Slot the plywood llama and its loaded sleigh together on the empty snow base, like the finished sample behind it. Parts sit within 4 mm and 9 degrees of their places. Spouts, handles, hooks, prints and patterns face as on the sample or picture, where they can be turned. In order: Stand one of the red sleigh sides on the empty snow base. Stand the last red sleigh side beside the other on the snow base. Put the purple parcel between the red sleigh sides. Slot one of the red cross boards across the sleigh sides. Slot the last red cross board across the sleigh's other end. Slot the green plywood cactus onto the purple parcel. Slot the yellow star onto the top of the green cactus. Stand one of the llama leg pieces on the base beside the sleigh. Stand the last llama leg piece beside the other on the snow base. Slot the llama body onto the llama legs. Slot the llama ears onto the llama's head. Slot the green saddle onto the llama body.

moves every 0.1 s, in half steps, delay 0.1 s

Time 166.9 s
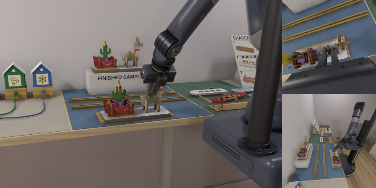C516 R515567496481583552594501533015e568446455

R504478494
R506458489
R507442484
R508436482
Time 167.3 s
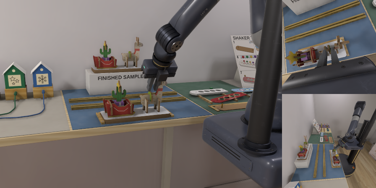C516 R515561495481583552594501533015e572444453

R509442484
R507450486
R504462490
R504472494
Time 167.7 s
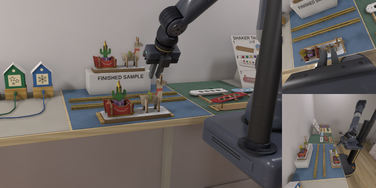C516 R516549491481583552594501533015e585440449

R503484497
hold
R501500502
hold
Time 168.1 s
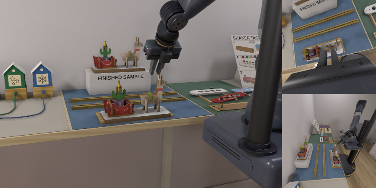C516 R517546490481583552594501533015e588440448

hold
hold
hold
hold
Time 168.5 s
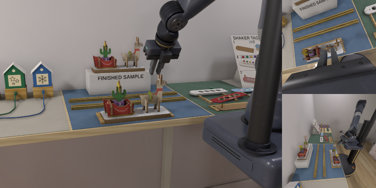C516 R517546490481583552594501533015e588440448

hold
hold
hold
hold
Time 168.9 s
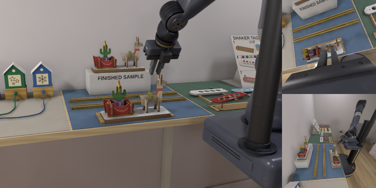C516 R517546490481583552594501533015e588440448

done
